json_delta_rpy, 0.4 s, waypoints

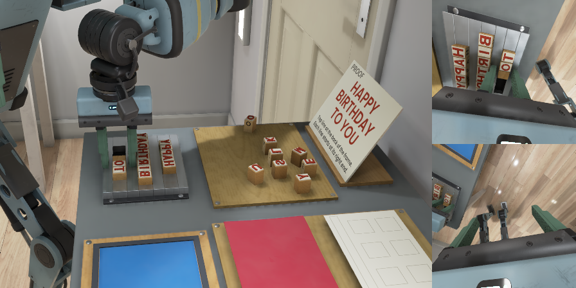R 387 -193 194, 0 0 -100, 0 -100 0, 110. L 407 48 23, -1 0 -100, -70 -71 0, 32. Base. Camera 963 -469 493, -50 71 -51, 81 59 4

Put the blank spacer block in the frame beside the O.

{"right": {"position": {"x": 0.4, "y": 0.1, "z": -0.1}}, "left": {"position": {"x": 1.9, "y": 1.2, "z": 17.0}, "rotation": {"roll": -0.1, "pitch": -0.1, "yaw": 0.0}}, "base": {"forward": -0.1, "left": -0.1, "turn_left": 0.0}}
